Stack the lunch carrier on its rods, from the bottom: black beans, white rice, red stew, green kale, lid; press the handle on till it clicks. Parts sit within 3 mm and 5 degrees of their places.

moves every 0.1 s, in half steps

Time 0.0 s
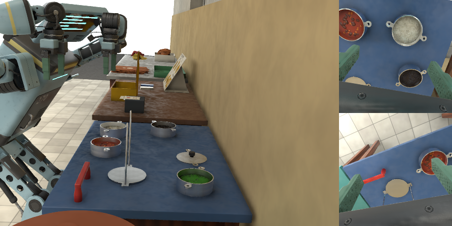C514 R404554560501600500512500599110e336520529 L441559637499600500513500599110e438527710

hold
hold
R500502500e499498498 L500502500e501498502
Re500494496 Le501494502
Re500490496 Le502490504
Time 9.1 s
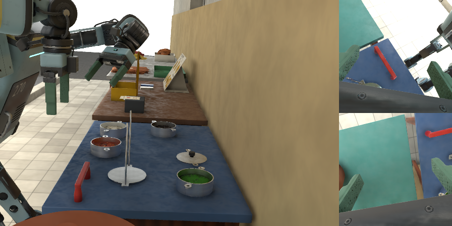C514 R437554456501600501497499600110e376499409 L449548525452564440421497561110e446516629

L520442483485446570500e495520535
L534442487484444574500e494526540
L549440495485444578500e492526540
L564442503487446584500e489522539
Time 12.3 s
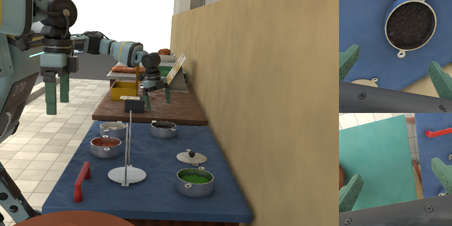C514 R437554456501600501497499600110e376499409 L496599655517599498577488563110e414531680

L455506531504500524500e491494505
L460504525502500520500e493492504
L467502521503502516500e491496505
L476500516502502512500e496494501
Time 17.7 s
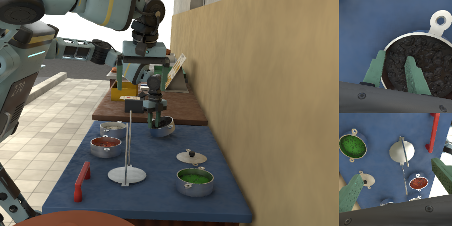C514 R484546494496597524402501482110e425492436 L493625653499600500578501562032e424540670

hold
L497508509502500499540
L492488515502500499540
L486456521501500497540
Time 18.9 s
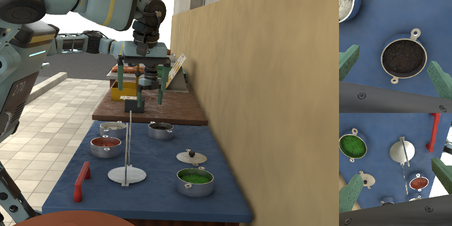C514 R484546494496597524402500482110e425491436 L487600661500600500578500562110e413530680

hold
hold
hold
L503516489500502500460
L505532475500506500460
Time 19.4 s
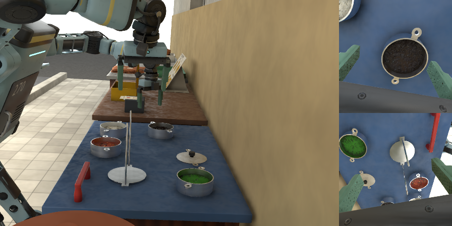C514 R484546494496597524402500482110e425491436 L487602660500600500579500561101e414530679

L507550464500508500460
L507562456500510500460
L507566456500510500460e531518478
L507564462500508500466
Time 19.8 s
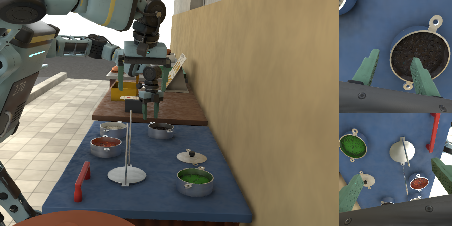C514 R484547494496597524402500482110e425491436 L489615651500600500583500556044e419534676

L505556475500506500500
L502552487
L501546496
L500540500
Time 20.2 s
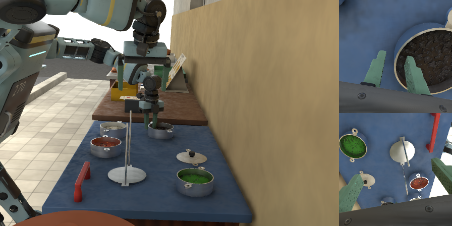C514 R484546494496597524402500482110e425492436 L489626649499600500584500554031e423539672

L500524500
hold
hold
L500500500500500500468
hold
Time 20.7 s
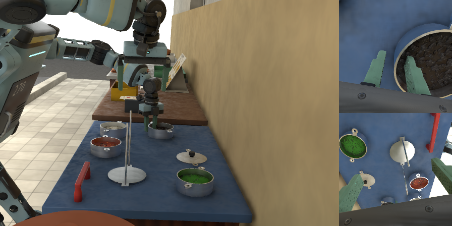C514 R484546494496597524402500482110e425492436 L489628648500600500584500554030e423541672

hold
hold
hold
hold
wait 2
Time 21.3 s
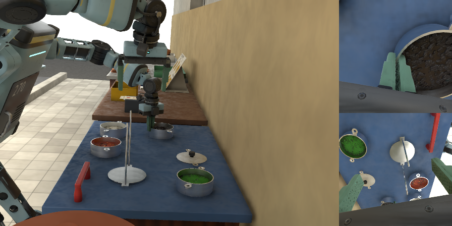C514 R484547494496597524402500482110e425492436 L489628648499600500584500554003e423541672

L499482498500504500500
L499462496500506500500
L496436482499506498500
L491422465501508497500e494458508
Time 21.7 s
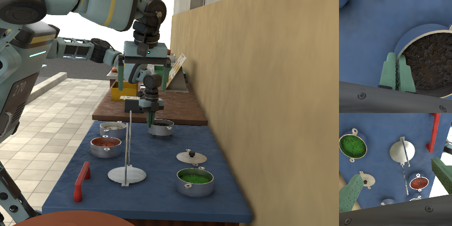C514 R485547494496597524402500482110e425492436 L489621647499600500586501551003e422538673

L487422445501512497500
L482428430500512500500
L477432421500512500500
L476432419499512498500
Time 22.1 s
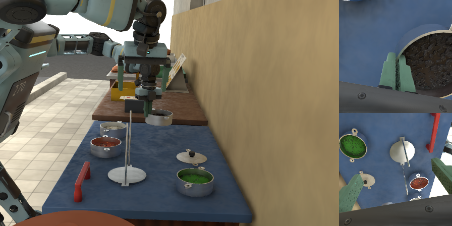C514 R485547494496597524402500482110e425492436 L485605633499600500590501544003e422530673

L476432419499512498500
L479434421500512500500e519464479
L479434421500512500500e521460474
L478434419500512500500
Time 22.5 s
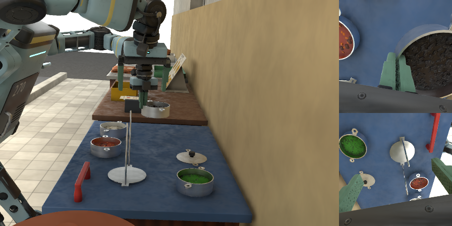C514 R484547494496597524402500482110e425492436 L480591616499600500593501536003e425523669

L478434417499512498500
L475440416501512497500
L474444414501512497500
L476448411500512500500e530466450
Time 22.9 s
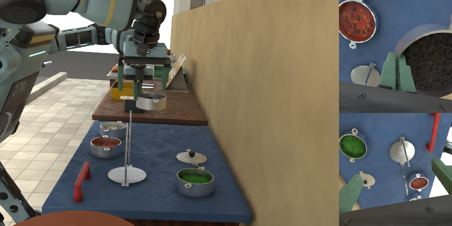C514 R485547494496597524402500482110e425492436 L475578598500600500596500527003e431517661

L475454409500512500500e531464446
L475456407499512498500e529468440
L472460406499512498500e528470436
L474464405499512498500e528474430
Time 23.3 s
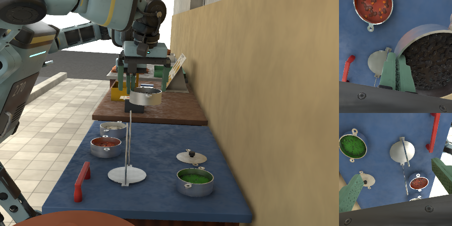C514 R485546494496597524402500482110e425492436 L469569578499600500598500518003e438510648

L473468404499512498500e526478429
L473472402500512500500e524480423
L472472400499510498500e519476416
L473478402499510498500e517484415
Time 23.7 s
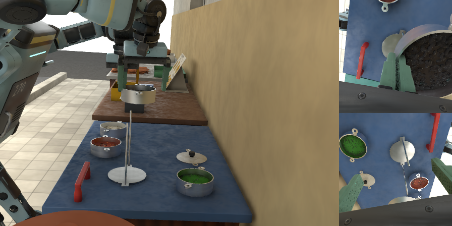C514 R485546494496597524402500482110e425491436 L463563557499600500600501510003e443506631

L471500404499512498500e515494415
L475520409499512498500e514508420
L482546432499508498500e512518439
L489568459e513532462
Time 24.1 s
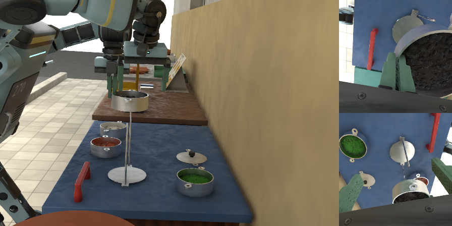C514 R484547494496597524402500482110e425492436 L457567538499600500600501502003e446507614

L495564485499502498500e509528482
L499548496e505522496
L500524500e504514499
hold
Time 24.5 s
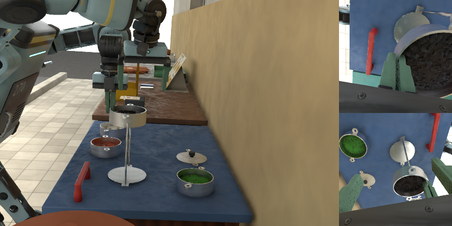C514 R485546494496597524402500482110e425492436 L457578536500600500600500501003e448513612

hold
hold
hold
hold
L504508501499498498500
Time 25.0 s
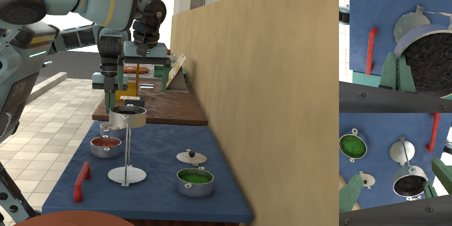C514 R484547494496597524402500482110e425492436 L457578536500600500600500501003e448513612

L508516499499496498500
L506518500
L502516499
L500516500
